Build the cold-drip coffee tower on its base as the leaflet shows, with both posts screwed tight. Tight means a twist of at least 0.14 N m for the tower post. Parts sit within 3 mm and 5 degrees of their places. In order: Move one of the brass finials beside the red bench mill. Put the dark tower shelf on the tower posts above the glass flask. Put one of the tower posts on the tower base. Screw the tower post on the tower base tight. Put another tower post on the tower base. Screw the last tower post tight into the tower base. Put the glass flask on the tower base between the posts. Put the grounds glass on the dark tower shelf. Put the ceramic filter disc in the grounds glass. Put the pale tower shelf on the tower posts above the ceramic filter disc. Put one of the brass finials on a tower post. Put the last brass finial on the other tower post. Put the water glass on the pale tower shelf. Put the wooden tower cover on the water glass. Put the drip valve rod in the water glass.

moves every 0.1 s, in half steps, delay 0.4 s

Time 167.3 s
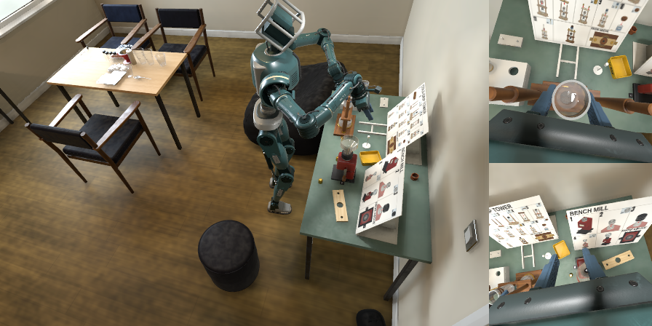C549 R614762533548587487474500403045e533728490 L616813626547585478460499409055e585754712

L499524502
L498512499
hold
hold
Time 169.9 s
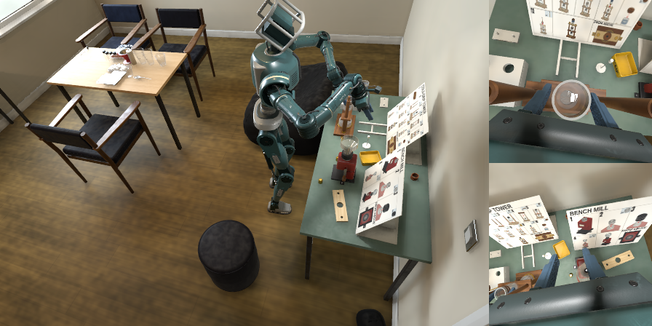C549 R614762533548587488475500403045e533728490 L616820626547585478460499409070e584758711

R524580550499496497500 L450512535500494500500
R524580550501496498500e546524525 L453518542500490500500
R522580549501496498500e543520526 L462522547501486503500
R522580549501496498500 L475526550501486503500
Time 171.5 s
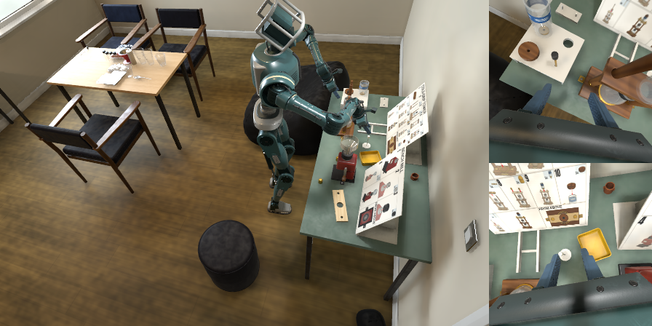C549 R633831575550586493486500401040e568758520 L610835671550587497497499400070e560757738

L499504506500498500500
hold
hold
hold
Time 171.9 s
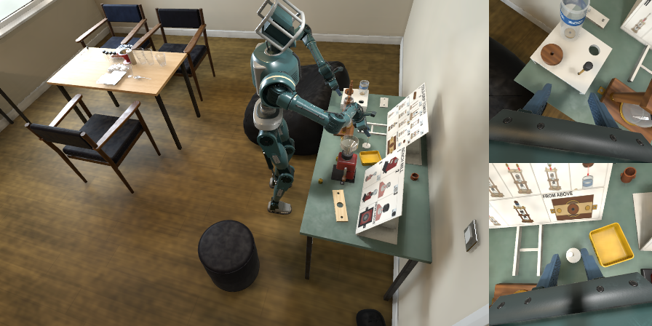C549 R636842581551586494488500401040e570763527 L613841683549587503508499400070e557757740

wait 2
R507520499
R512540499
R509542500
R508530501
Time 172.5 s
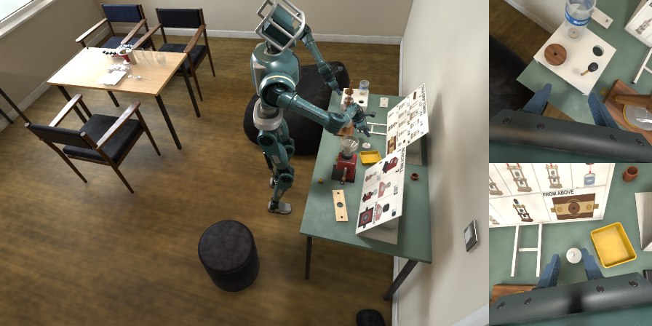C549 R636843581551586494488500401040e570763527 L613841683549587503509499400070e557757740

R504516500
hold
hold
R500500500501500498460
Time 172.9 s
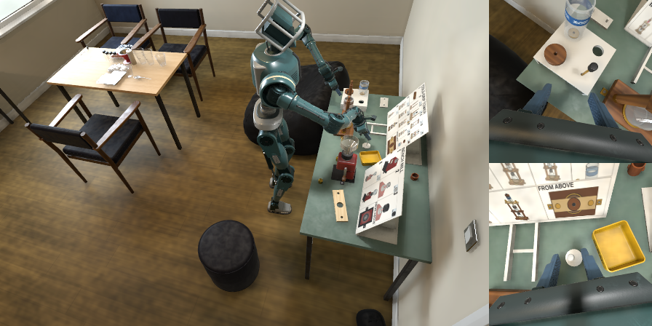C549 R638851581551586494488500401040e570768531 L613841683549587503509499400070e557757740

hold
hold
hold
hold
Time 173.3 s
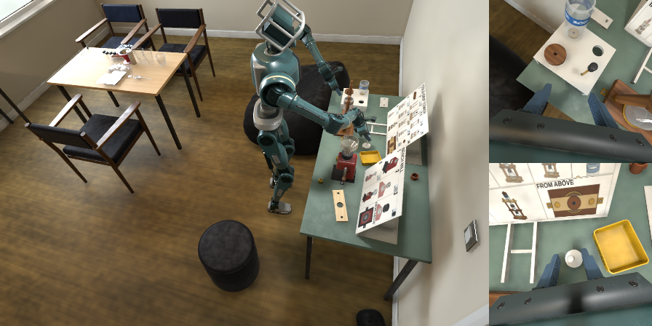C549 R638851581551586494488500401040e570768531 L613841683549587503509499400070e557757740

hold
hold
hold
R500486500
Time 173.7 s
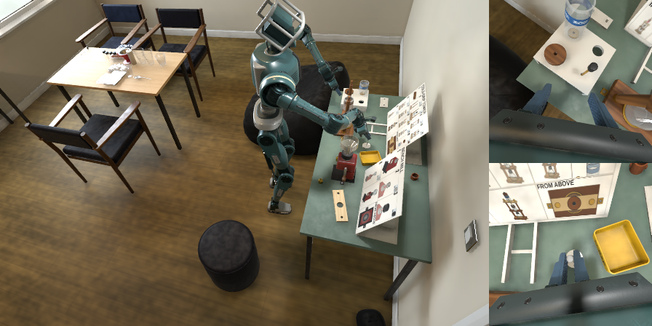C549 R638851581552585494488500401012e570768531 L613841683549587503509499400070e557757740

R500472500
R499470502
R500476500
R500486500
hold
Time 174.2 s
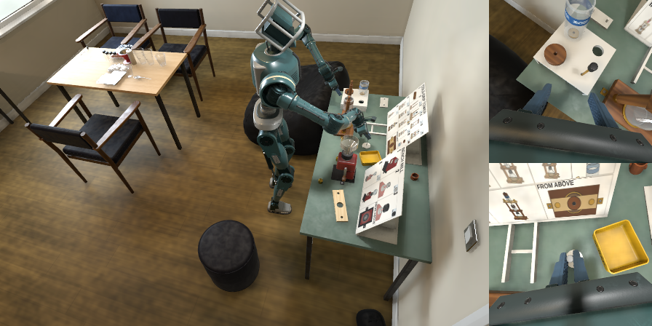C549 R638849581552585494488500401012e570767530 L613841683549587503509499400070e557757740

hold
R495480515500498500500
R490458528500496500500
R488434536500494500500
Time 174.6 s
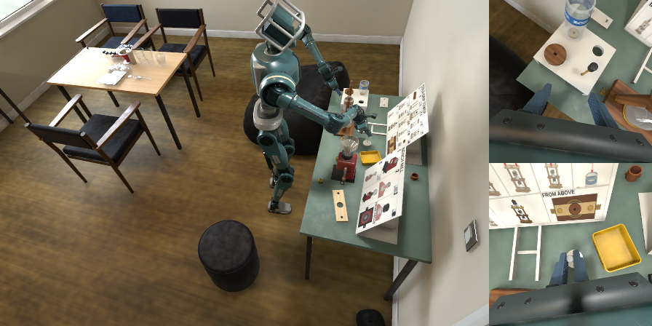C549 R638845581552585494488500401012e570765529 L613841683549587503509499400070e557757740

R490418542500492500500
R492406542500492500500e515450500
R491406540500492500500e516444503
R491406540499492502500e515448506
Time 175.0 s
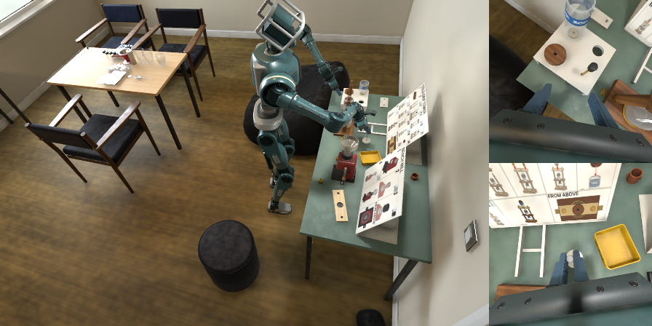C549 R637841584552585495490500401012e571763529 L613841683549587503509499400070e557757740

R491406540501492503500
R488408543502492501500
R484412545500492500500
R481424548500492500500
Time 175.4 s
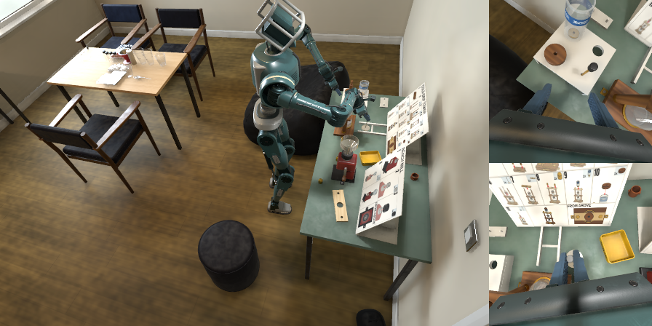C549 R634818594552585498497500400012e575750529 L613841683549587503509499400070e557757740

R478436549500494500500
R473450551500494500500
R470462552500494500500
R467476555500494500500
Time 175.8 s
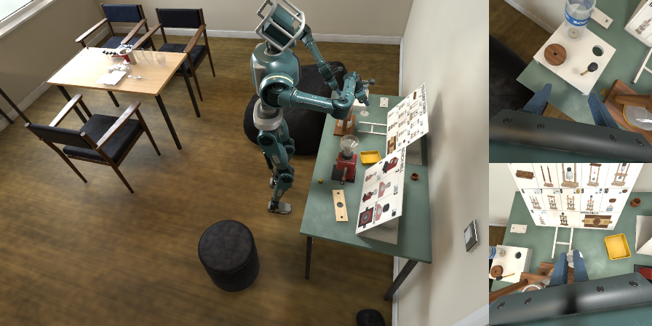C549 R631798604552585502503501400012e577741532 L613841683549587503509499400070e557757740

R464490556500494500500
R462504555501494498500
R465514550
R472522538502496501500
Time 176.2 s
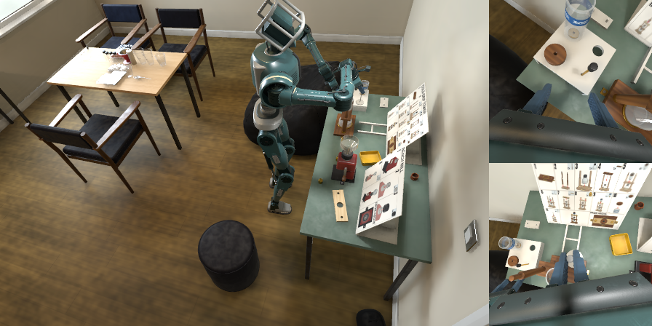C549 R625788615552585504508500400012e580737540 L613841683549587503509499400070e557757740

R482524525
R491516509500498500500
hold
R500500500
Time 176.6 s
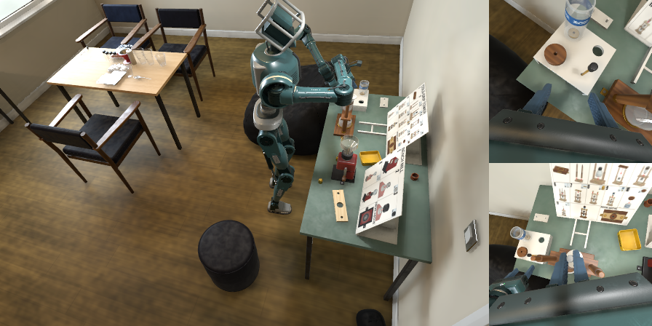C549 R617789626552585507511501401012e582738548 L613841683549587503509499400070e557757740

hold
hold
hold
hold
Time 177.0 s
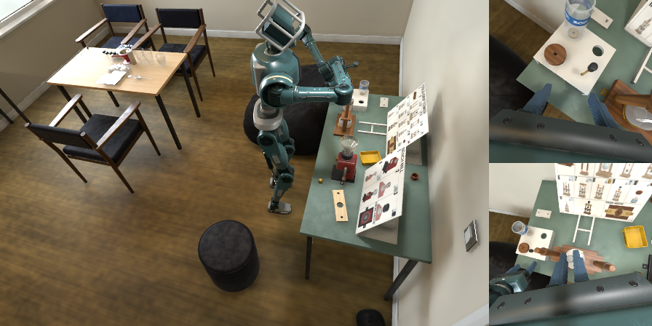C549 R615792628552585507513501401012e582739549 L613841683549587503509499400070e557757740

R500506500
R500510500
R500512500
R498512499
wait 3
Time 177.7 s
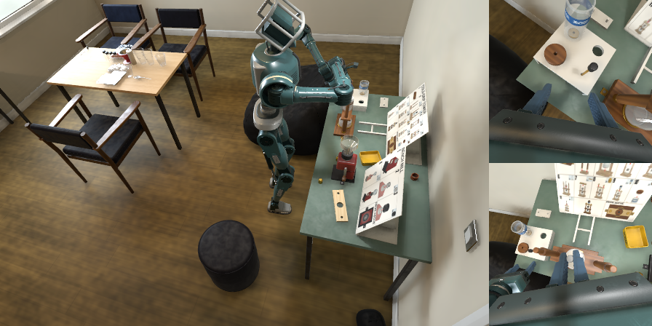C549 R615793628552585507513501401012e582740549 L613841683549587503509499400070e557757740

R502518501
R502536501
R500544500
R500544500
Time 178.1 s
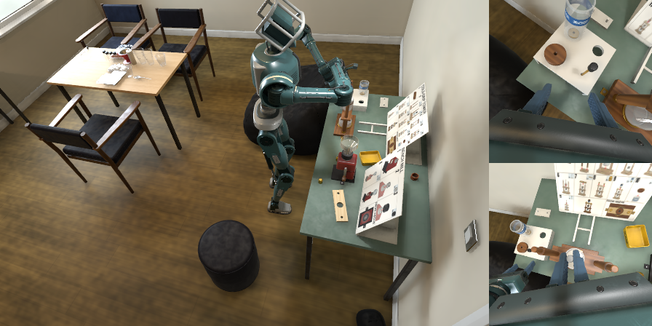C549 R615795628552585507513501401012e582741549 L613841683549587503509499400070e557757740

R501544498
R501542498
R498532499
R498522499
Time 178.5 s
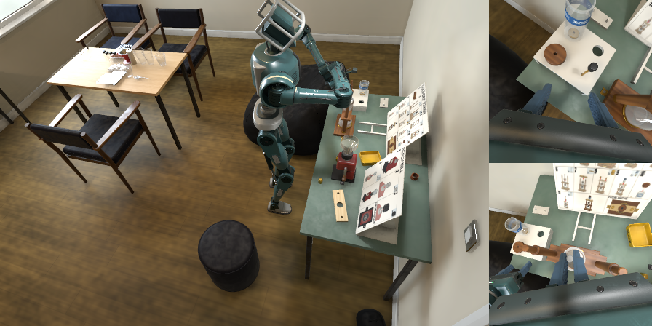C549 R615802629552585507513501401012e582744549 L613841683549587503509499400070e557757740

R500516500
R500514500
R500510500
hold
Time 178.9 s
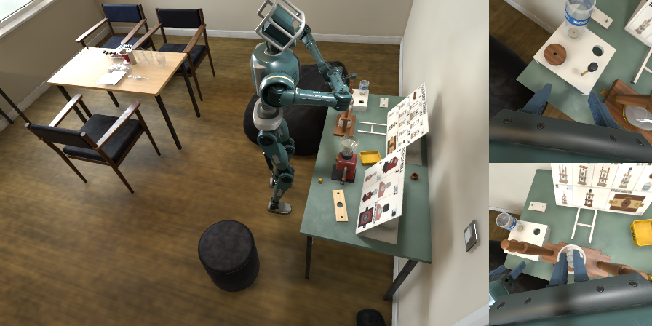C549 R615810628552585507513501401012e581749550 L613841683549587503509499400070e557757740

R500502500
L500500500
R500502500500500500510
hold
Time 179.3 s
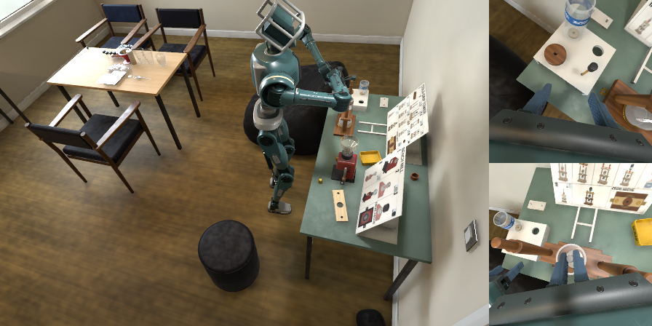C549 R615813628552585508513501401012e581751550 L613841683550587503509499400070e557757740

hold
hold
hold
hold
R494480499
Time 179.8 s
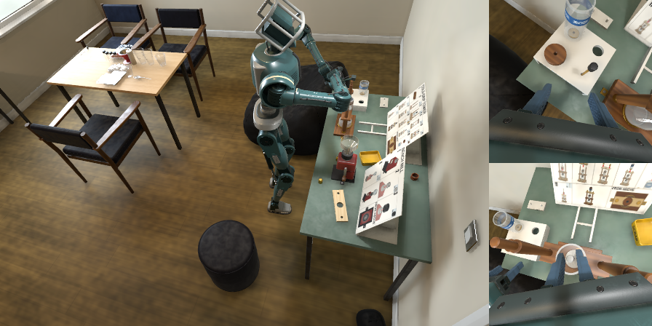C549 R615813628552585507513501401022e581751550 L613841683549587503509499400070e557757740

R486464498
R476474489501506503500
R466494478501514503500
R451512463503522503500
R439522449505528504500e491514470
R435524434505532504500
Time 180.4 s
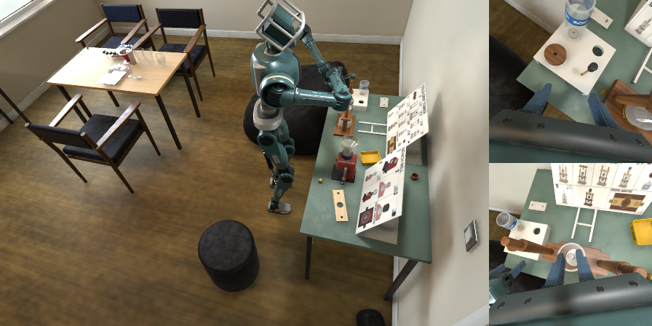C549 R613808628552585507512501401022e581748549 L613841683549587503509499400070e557757740

R435526425504534506540
R439526420506534507540
R444526418506534507540
R448526416504534506540
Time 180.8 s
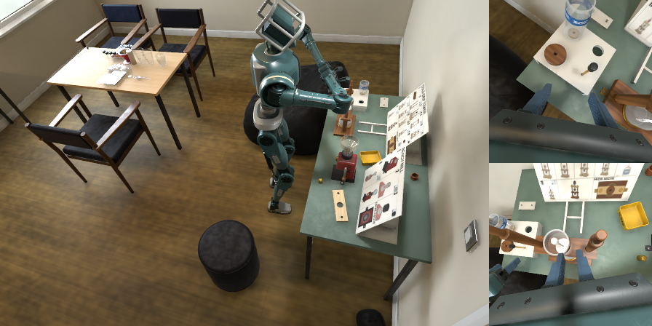C549 R601811618550587501494504400022e579751542 L613841683549587503509499400070e557757740

R453526414504536506536
R456524413504536506500
R457524409506534507500
R460524408506534507500
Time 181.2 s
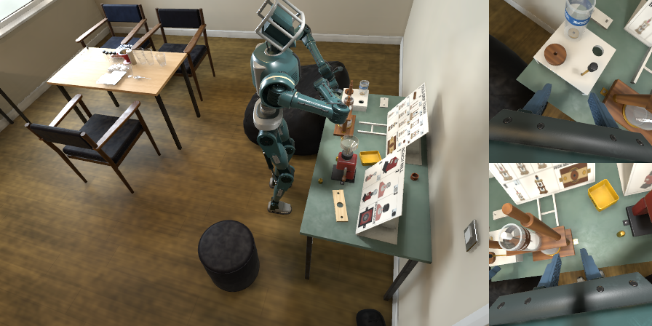C549 R590816603545589493471507404042e575756532 L613841683549587503509499400070e557757740

R463524407504534506500
R466524404504534506500
R467526402506534507500
R469524403506534507500
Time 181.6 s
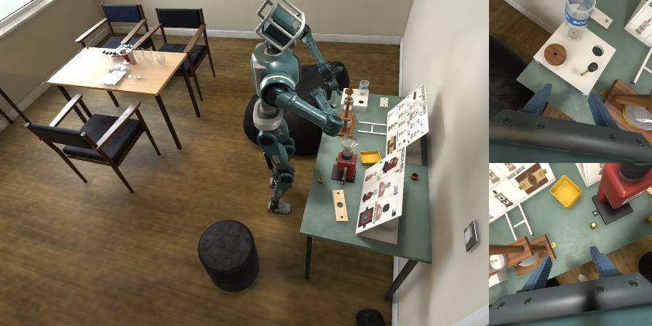C549 R580821583538591485446509416077e564759516 L613841683549587503509499400070e557757740

R471524402504534506500
R473524403504534506500
R473524403504534506500
R476526402504534506500
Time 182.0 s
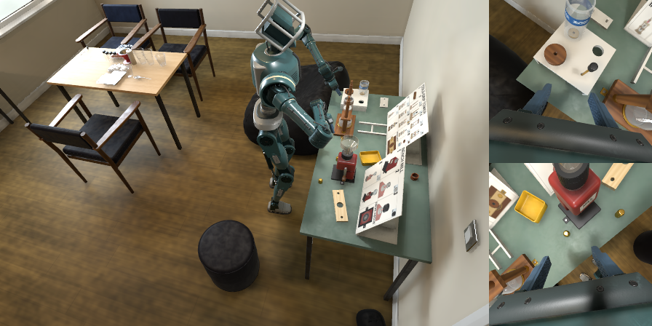C549 R571827559527594480424508436078e542757496 L613841683549587503509499400070e557757740

R478528401507534505500
R481528404507534505500
R485528406504534506500
R489530406504534506500
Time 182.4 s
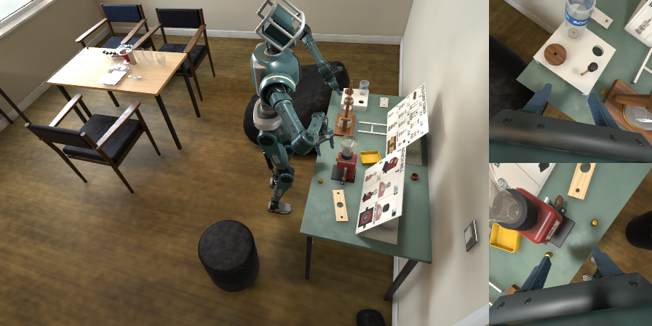C549 R565833537517596477409506459078e522750487 L613841683549587503509499400070e557757740

R493532407506534507500
R500532410505530504500
R509532415503524503500
R516534420501514503500
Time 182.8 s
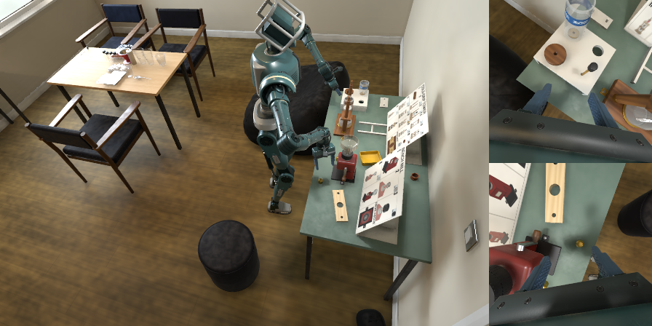C549 R562839515506597477401503484078e510746485 L613841683549587503509499400070e557757740

R522534426e523506502
R526536433
R533536440
R536540454
